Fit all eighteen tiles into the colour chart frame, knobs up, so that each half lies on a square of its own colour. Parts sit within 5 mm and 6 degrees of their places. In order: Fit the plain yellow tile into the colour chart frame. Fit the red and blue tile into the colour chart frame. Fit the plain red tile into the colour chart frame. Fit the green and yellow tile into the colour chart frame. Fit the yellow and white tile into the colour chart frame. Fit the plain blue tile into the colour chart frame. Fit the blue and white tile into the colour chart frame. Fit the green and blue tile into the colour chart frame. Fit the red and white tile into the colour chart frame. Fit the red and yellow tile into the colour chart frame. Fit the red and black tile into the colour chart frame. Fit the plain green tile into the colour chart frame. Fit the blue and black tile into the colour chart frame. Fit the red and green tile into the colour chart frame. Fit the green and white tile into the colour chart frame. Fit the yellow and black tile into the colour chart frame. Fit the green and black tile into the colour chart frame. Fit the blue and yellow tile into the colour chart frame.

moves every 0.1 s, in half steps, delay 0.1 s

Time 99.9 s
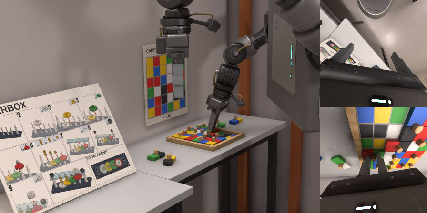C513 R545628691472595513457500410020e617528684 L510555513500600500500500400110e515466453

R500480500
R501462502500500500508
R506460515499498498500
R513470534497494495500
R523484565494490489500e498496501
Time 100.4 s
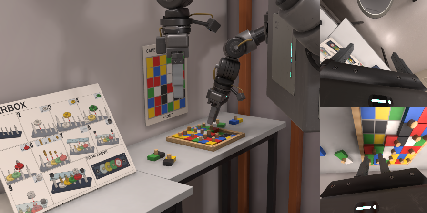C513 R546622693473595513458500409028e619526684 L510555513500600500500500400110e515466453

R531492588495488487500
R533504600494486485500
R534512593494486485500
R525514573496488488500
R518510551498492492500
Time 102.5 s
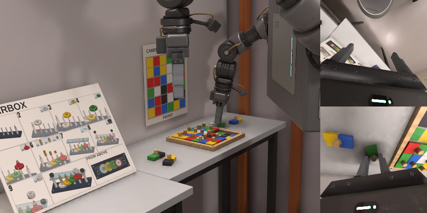C513 R555630718485599505470500405028e608526687 L510555513500600500500500400110e515466453

hold
hold
hold
R500496500
R500474500
R501450497e527494495
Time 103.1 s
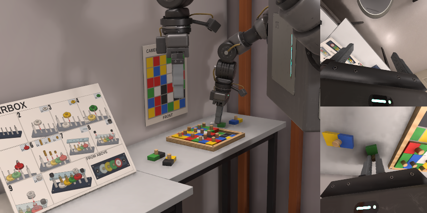C513 R555630718485599505470500405012e608526687 L510555513500600500500500400110e515466453

R500438484500504500500
R500444466500508500500
R497462440500514500500
R497480418500518500500
R495492398499522498500
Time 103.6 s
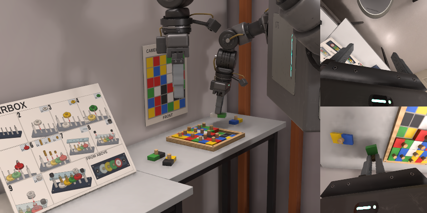C513 R555618712485599506465500406012e615524685 L510555513500600500500500400110e515466453

R497494388499526498500e520506494
R496498382498528501500
R496502382498528501500
R497506393498524501500
R497508404497522499500
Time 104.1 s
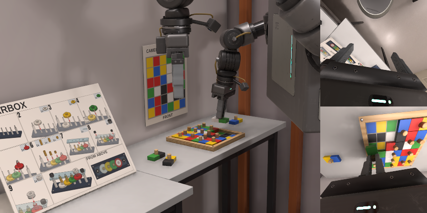C513 R554617686486599509446500416012e619524684 L510555513500600500500500400110e516466453

R498510428497516499500
R499514451499512498500
R500524475
R500534491e484510504
R502528499e494512501
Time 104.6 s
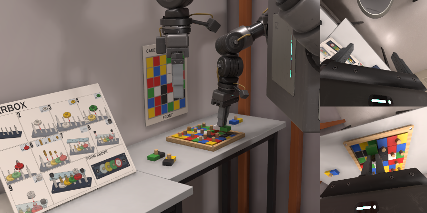C513 R553620670488599510436500423012e611525686 L509555513500600500500500400110e516466453

R500516500
hold
hold
hold
R500502500
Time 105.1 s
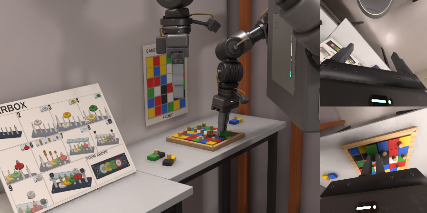C513 R553624670488599510436500423012e610526686 L510555513500600500500500400110e516466453

R500506500
R499514498500498500500
R496520497
R496520497
R499514498500500500510
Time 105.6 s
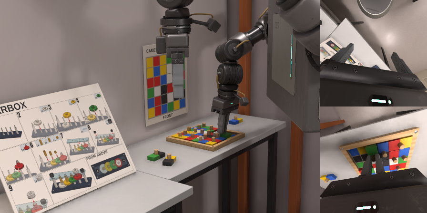C513 R553627670488599510437500423012e609526687 L510555513500600500500500400110e515466453

R500506500500500500508
hold
hold
R500496500
R500480500
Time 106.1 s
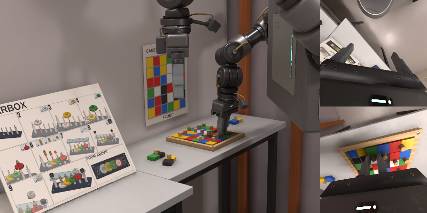C513 R553628670488599510437500423020e607527687 L510555513500600500500500400110e515466453

R498464496500500500508
R488462486500494500500
R474474468499486498500
R450486445498474496500
R433492425497464495500
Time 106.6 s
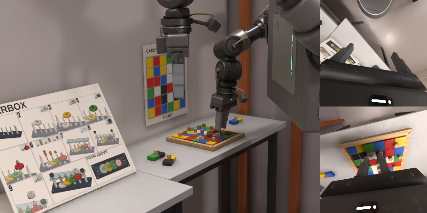C513 R551622668488599509440500420028e607526687 L510555513500600500500500400110e515466453

R414494407496456493500
R407496398495450491500
R404498393497448490500
R405500390497448490500e316516465
R402502389498448492500
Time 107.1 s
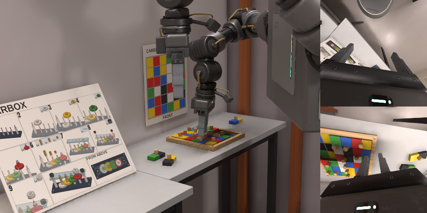C513 R531621646492600503472500404028e573531688 L509555513500600500500500400110e516466453

R404504393498448492500e328496433
R413508401500452491500e348494427
R425508415501458493500e375490428
R445508434500470496500e408488438
R463508456501480497500e441490457
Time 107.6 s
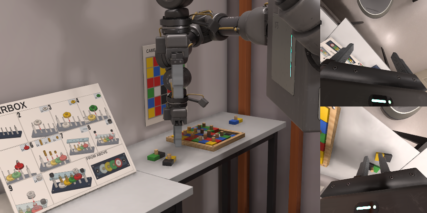C513 R510622622499600500512500401028e534531673 L509555513500600500500500400110e515466453

R482506480500490500500e469494476
R492504493500496500500e488498490
R500504500
hold
hold
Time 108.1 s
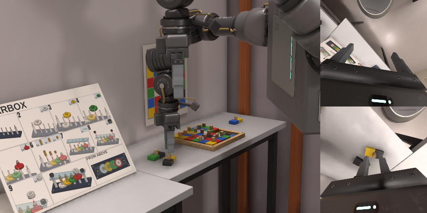C513 R505624616500600500521500402028e526530667 L510555513500600500500500400110e516467453

hold
R499520498
R497538499500498500500
R499538498
R497522499500500500472
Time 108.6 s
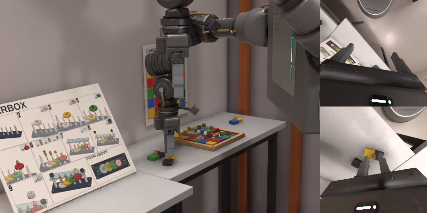C513 R504629616500600500522500402028e525533666 L510555513500600500500500400110e516467453

R500508500
R500502500
hold
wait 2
R500496500
R500474500
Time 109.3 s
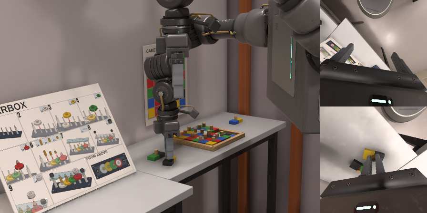C513 R504630616500600500521500402012e525534665 L510555513500600500500500400110e516467453

R503450501498498501500
R511440512500492500500
R525446530500484500500
R541464555500472500500
R557480576500460500500
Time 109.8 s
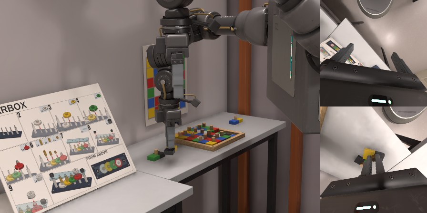C513 R507619619500600500528500404012e533527672 L509555513500600500500500400110e516467453

R571492594500452500500
R578496603500446500500
R583496610502444499500
R583498608502442499500
R583500608502442499500
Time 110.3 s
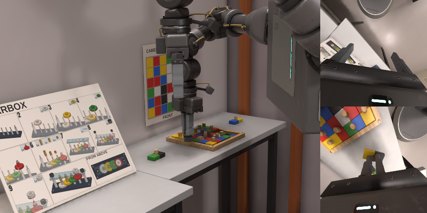C513 R522617640500600499561500421012e558528684 L509555513500600500500500400110e516467453

R580502607500444500500
R581504609500442500500
R582506606501444502500
R575506598501448502500e612492493
R567506587503454501500e585474489 Le500498500
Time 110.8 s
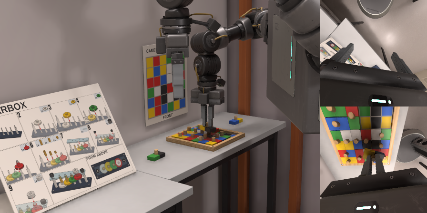C513 R542618666500600499590500457012e594531689 L510555513500600500500500400110e516467453

R548506565502464499500e549464490
R532510544502476499500e531480495
R514522522502488499500e509494500
R505532509501494502500
R501528502
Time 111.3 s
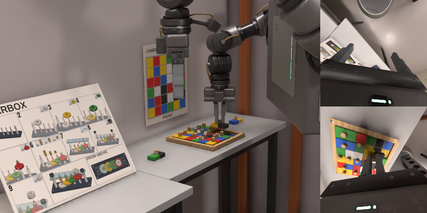C513 R553622681500600500598500482012e606526687 L510555513500600500500500400110e516467453

R500516500
hold
R499500498
hold
hold
hold
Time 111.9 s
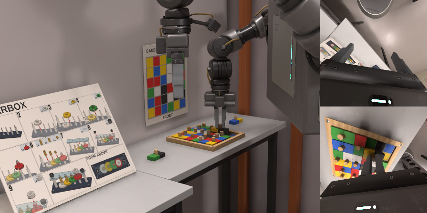C513 R553625681500600500599500483012e606526687 L510555513500600500500500400110e516467453

R496512497500502500500
R494522497500504500500
R495524498
R497516499500502500510
R500508500500500500508
hold
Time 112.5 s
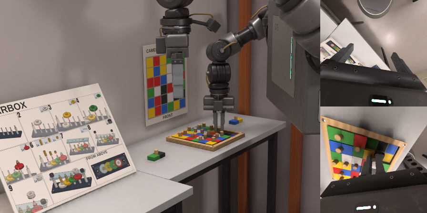C513 R552628680500600500598500481012e603527688 L509555513500600500500500400110e516467453

hold
R501496497
R500478500
R499462498500500500508
R487462489500504500500
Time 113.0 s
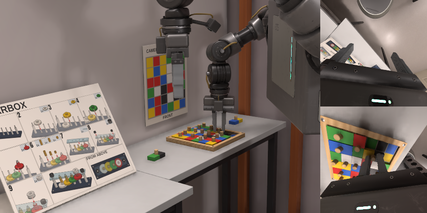C513 R552627680500600500598500481020e604526687 L509555513500600500500500400110e516467453

R472476474500506500500
R450488454500510500500
R431494439500514500500
R415494425499520498500
R406494417499522498500
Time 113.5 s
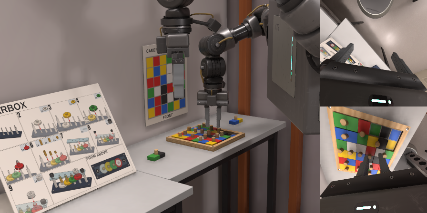C513 R544622673499600500597501475028e596527689 L510555513500600500500500400110e516467453

R403496411500522500500
R402498410500522500500
R403498411500522500500e362514474
R400500411500522500500e358508463
R401502412500522500500e362498454
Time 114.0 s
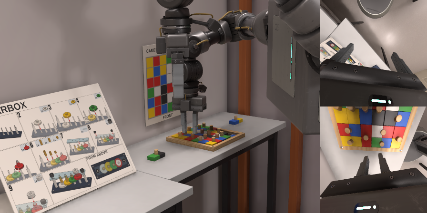C513 R518621650500600500590500456028e559532685 L510555513500600500500500400110e516466453

R405506410500522500500e366492445
R412506420500520500500e383488442
R422508431500518500500e405494446
R443508449500514500500e431502455
R462508463500510500500e454504468
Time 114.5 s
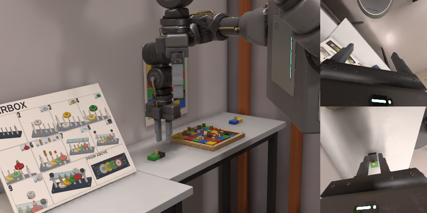C513 R499622633500600500582500443028e536531674 L509555513500600500500500400110e516466453

R482506483
R493504495
hold
hold
hold
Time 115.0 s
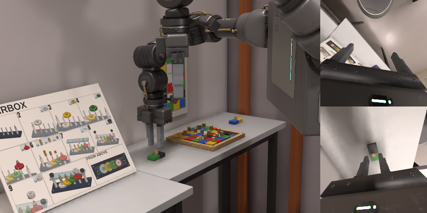C513 R493624628500600500580500439028e530532670 L510555513500600500500500400110e517467452

hold
R500520500
R503538501
R503538501
R500522500498500501472
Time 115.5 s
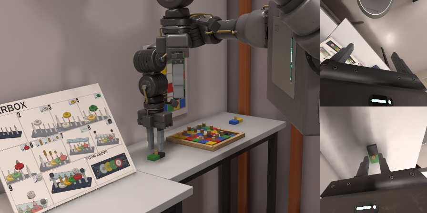C513 R494629628500600500580500439028e529535669 L510555513500600500500500400110e516467452

R500510500
hold
hold
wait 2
R500494500
R500472500
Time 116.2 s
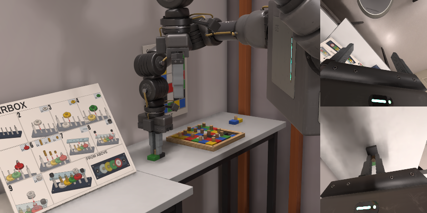C513 R494630628500600499580500439012e530535669 L509555513500600500500500400110e516467452

R503448501
R513440511501510502500e515454515
R530448527502522499500e531456524
R554464550502540499500e560468540
R575482569499554498500
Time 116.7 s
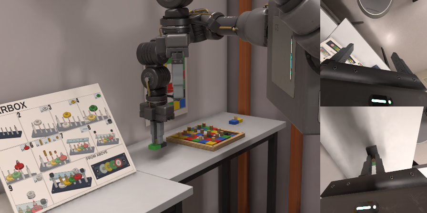C513 R496620630499600500576501435012e533528672 L509555513500600500500500400110e516467453

R593492584499566498500
R604496592500574500500
R608494596500578500500
R608496596500578500500
R605500596500578500500
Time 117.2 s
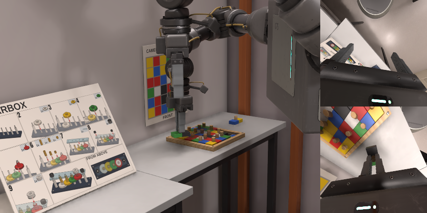C513 R517618650500600500531500405012e561528685 L509555513500600500500500400110e516466453

R605502596500576500500
R607504595499578498500
R607506595499576498500e634488492 Le500502500
R597508589502570499500e611468486
R585506579502560499500e585460484
